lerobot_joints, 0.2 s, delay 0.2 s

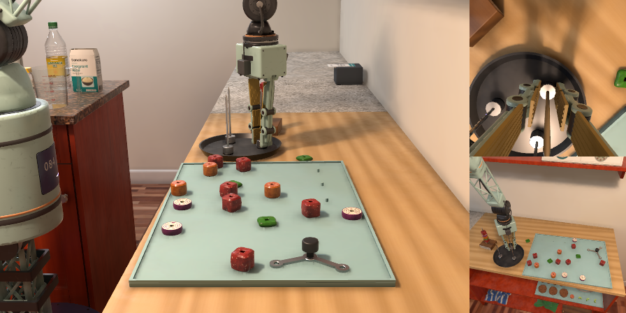R joints 0 39 115 0 26 -34, 720 5 919, 0 0 -100, 56 -83 0, 27. Torso joints 159. Base. Camera 745 -1412 1308, -7 95 -30, 100 6 -3
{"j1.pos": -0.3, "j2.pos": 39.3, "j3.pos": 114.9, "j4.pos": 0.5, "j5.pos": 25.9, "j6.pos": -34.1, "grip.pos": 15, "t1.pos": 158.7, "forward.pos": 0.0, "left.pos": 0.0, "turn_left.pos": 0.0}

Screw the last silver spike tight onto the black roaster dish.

{"j1.pos": -0.5, "j2.pos": 39.4, "j3.pos": 114.9, "j4.pos": -0.3, "j5.pos": 26.0, "j6.pos": 4.8, "grip.pos": 0, "t1.pos": 158.6, "forward.pos": 0.0, "left.pos": 0.0, "turn_left.pos": 0.0}
